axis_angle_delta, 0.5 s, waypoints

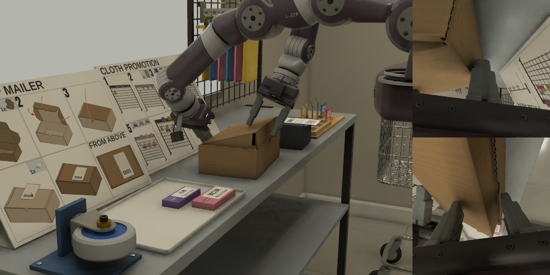R 441 -14 110, 28 41 -87, -94 -8 -34, 59. L 583 21 72, -8 -69 -72, 99 -13 2, 0. Base. Camera -54 1307 415, 43 -87 -23, -90 -44 0

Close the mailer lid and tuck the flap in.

right position: -1.0 -0.1 -3.0; rotation: -0.10 1.00 0.01 4.2; gripper: 6.6
left position: -0.2 0.0 0.1; rotation: -0.69 -0.38 -0.62 0.1
base: 0.0 0.0 0.0
